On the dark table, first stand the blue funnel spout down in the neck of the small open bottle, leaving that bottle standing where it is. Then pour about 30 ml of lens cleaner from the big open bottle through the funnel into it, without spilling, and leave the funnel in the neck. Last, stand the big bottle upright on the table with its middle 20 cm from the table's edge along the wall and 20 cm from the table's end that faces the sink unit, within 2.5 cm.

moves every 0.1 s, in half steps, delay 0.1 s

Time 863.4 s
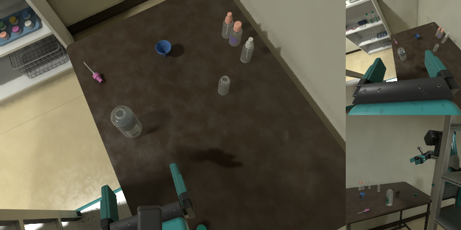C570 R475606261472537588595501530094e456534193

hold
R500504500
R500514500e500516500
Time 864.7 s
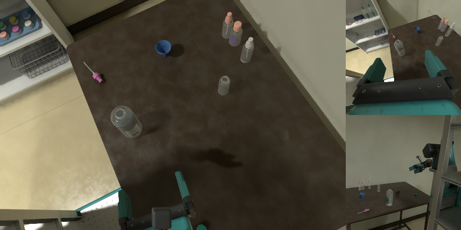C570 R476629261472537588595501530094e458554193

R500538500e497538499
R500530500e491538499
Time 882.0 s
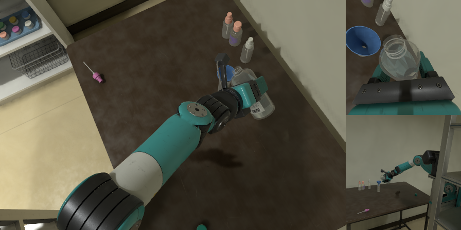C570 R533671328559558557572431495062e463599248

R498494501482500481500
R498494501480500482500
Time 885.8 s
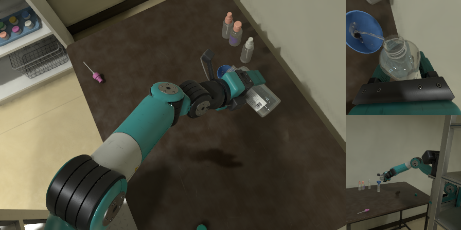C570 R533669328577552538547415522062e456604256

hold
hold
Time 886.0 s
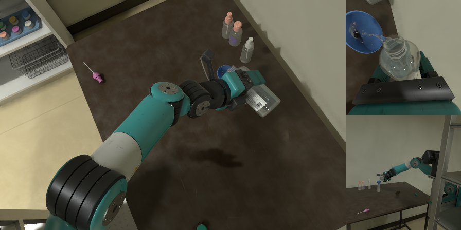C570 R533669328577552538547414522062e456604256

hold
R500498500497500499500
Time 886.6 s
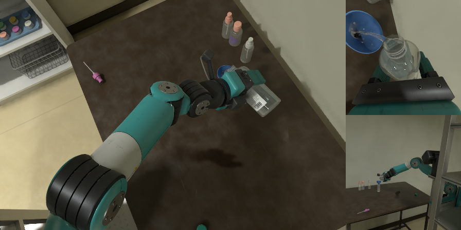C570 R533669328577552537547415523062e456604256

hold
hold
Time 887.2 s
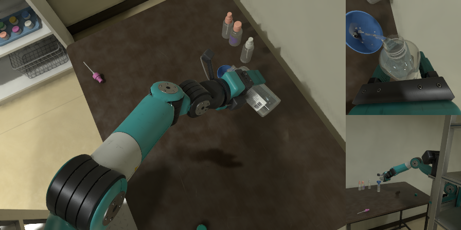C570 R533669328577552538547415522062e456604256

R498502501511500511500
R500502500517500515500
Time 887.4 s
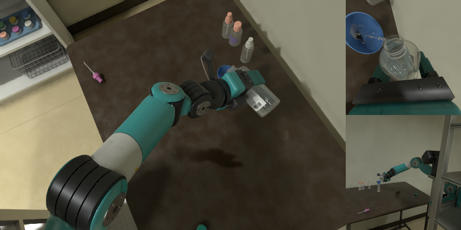C570 R533669328575553539549415520062e456603256

R498502501520500518500
R498502501523500521500
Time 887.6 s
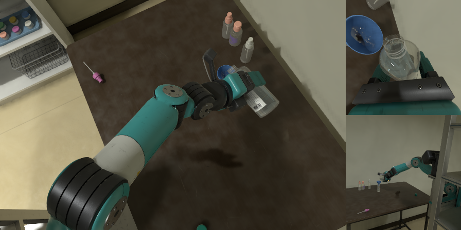C570 R533669328572555542554417515062e458602254

R500504500527500524500
R501506497527500526500
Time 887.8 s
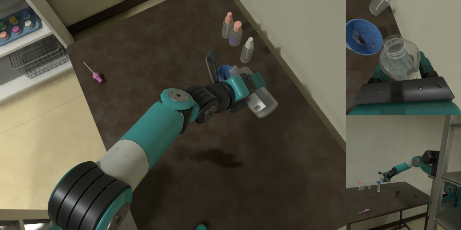C570 R533670328568556547560421507062e459601252

R503502497527498526500
R504500494527498524500
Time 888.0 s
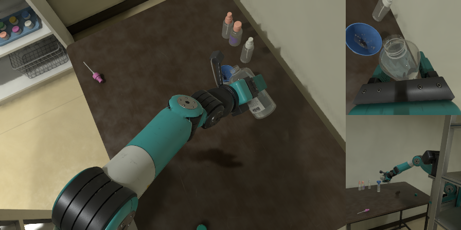C570 R533671328563557553568427499062e462599250

R506502493527500524500
R506502493525500525500
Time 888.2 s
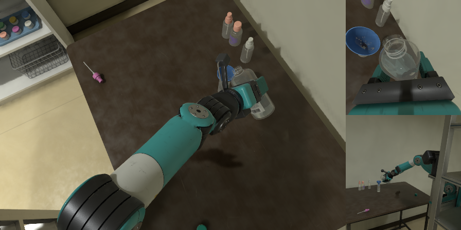C570 R533671328557557559575434492062e465598247

R509500490527500526500
R512500480527498524500
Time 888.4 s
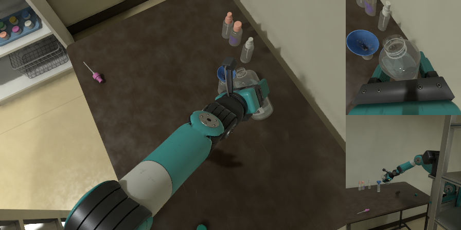C570 R534671327551556565581443486062e468598245

R516502470525498525500
R520502453524498523500
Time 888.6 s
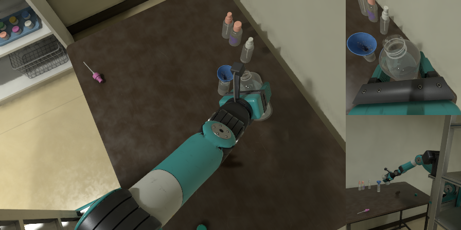C570 R535671325546554571586452481062e471598242

R525502439524498523500
R531506419521498522500
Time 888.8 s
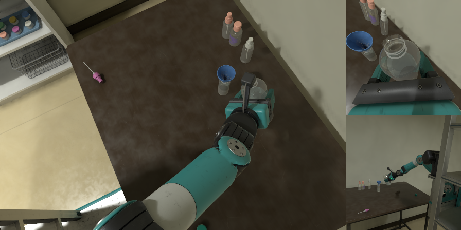C570 R537672321541551576590462477062e475598237

R534508407521498522500
R535506403521496520500
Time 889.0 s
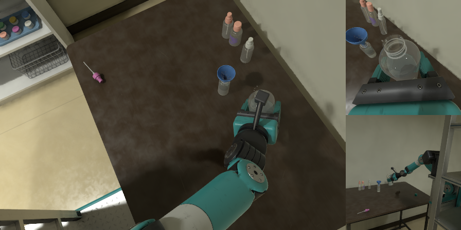C570 R540672312536548580593472475062e481598231

R536508400521496520500
R535508403521498520500
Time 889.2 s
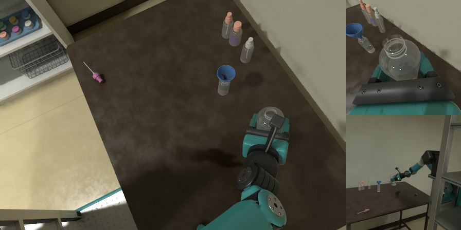C570 R544673302532544584595482474062e486600223

R532510412520498518500
R524516435513498512500
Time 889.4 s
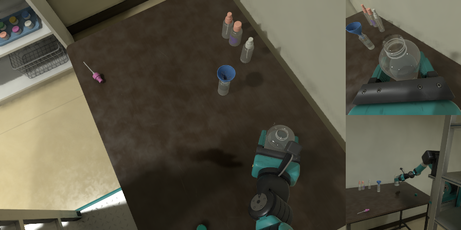C570 R548674291528539588596491473062e492603216

R515528462507498506500
R505534485503498503500
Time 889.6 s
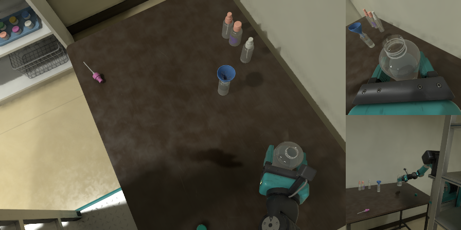C570 R550675283526535590596498474062e496606210

R502536495
R500524500
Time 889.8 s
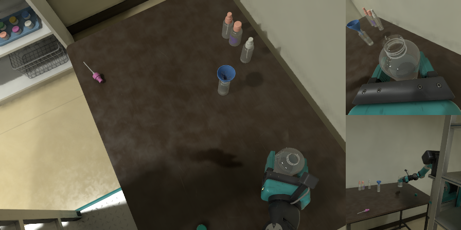C570 R551679281524534591597499474062e498610208

R500516500
R500506500
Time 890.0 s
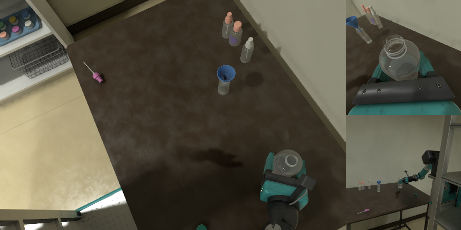C570 R551682281524534591597499474062e499613209

hold
hold
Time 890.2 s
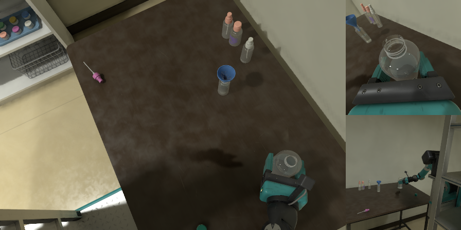C570 R551683281524534591597499474062e499613209

R500500500500500500519
hold
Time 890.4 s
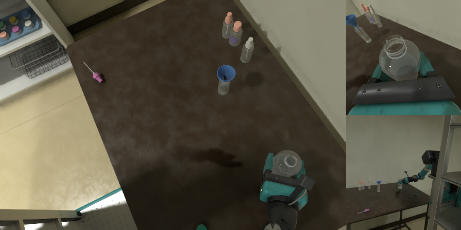C570 R551683281524534591597499474062e499613209

hold
hold
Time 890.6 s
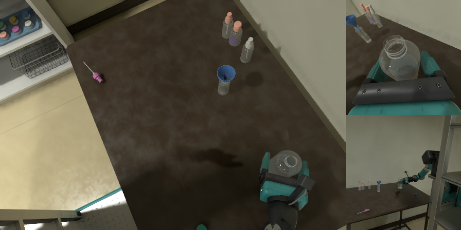C570 R551683281524534591597499474081e499613209

R499500498500500500512
R496496489
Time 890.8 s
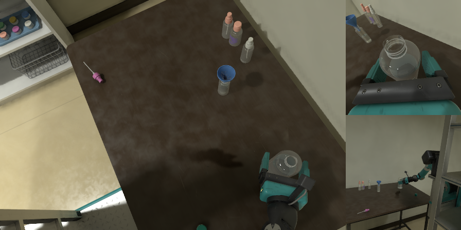C570 R551683281524534591597499474081e499613209

R492492475
R488482459
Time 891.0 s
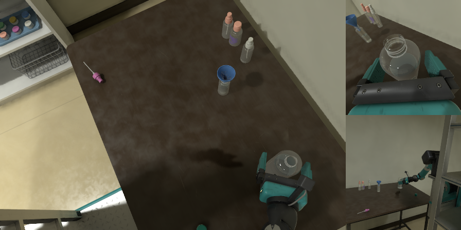C570 R551683280524534591597499474093e499613208

R486472448
R486456441
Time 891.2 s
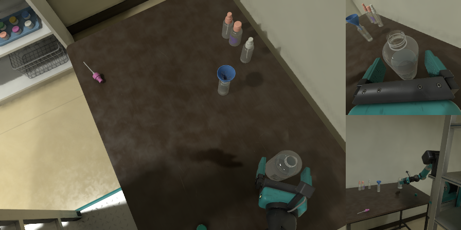C570 R550681276524534591597499474093e499610205

R484444444
R488438453
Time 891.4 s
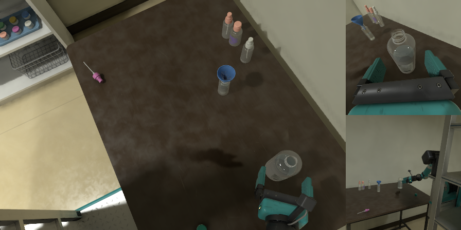C570 R548677270525534591597499474093e497605201

R491442467
R494454479
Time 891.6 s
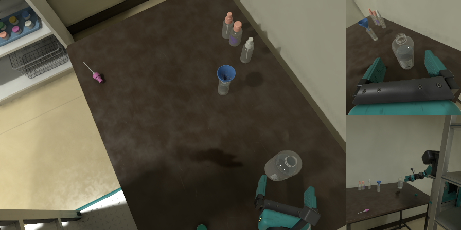C570 R547670264525534591597499474093e495599197

R495472487
R497488493
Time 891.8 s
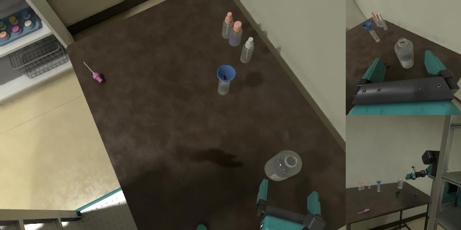C570 R546665262524534591597499474093e492595195

hold
hold
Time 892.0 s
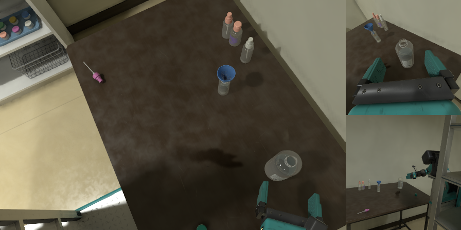C570 R546663261524534591597499474093e492594194

R501500502
hold
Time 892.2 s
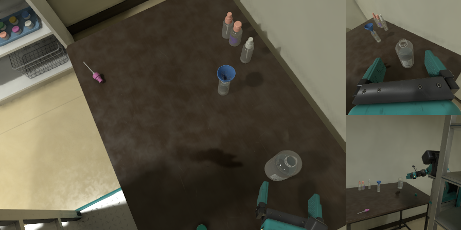C570 R546663261524534591597499474093e492594194

hold
hold
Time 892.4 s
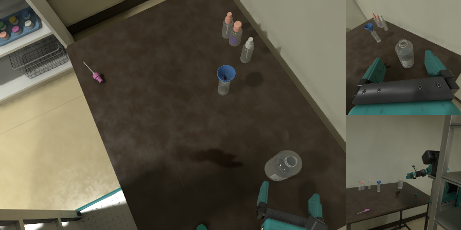C570 R546663261524534591597499474093e492594194

hold
hold
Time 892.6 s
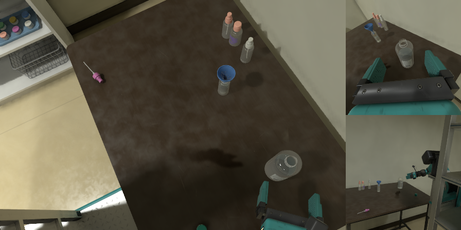C570 R546663261524534591597499474093e492594194

hold
hold
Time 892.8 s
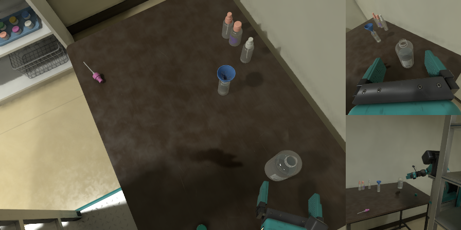C570 R546663261524534591597499474093e492594194

hold
hold
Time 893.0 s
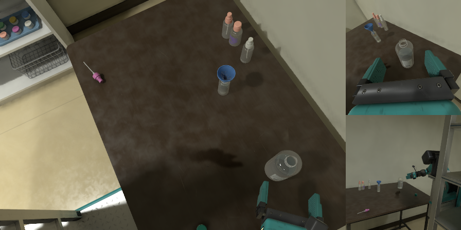C570 R546663261524534591597499474093e492594194

hold
hold
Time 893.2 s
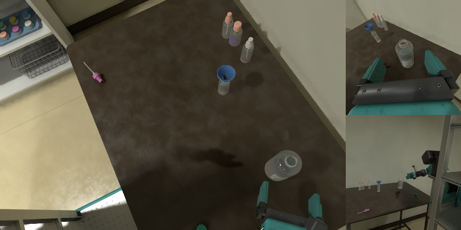C570 R546663261524534591597499474093e492594194

hold
hold
